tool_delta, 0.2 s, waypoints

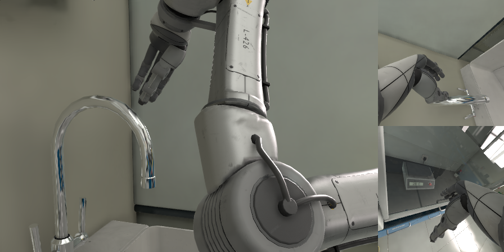R 659 3 1094, 0 100 0, -45 0 89, 104, tips 9 -10 133, 25 112 135, 7 113 135, -11 113 131. L -72 48 673, -49 87 7, -1 8 -100, 40, tips 14 -23 134, 25 -79 136, 6 -79 135, -11 -79 131. Camera 1267, 0 15 99, 100 0 0

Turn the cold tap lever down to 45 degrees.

R500501500500500500500 L521430562495481491499t500500500i500500500m500500500r500500500
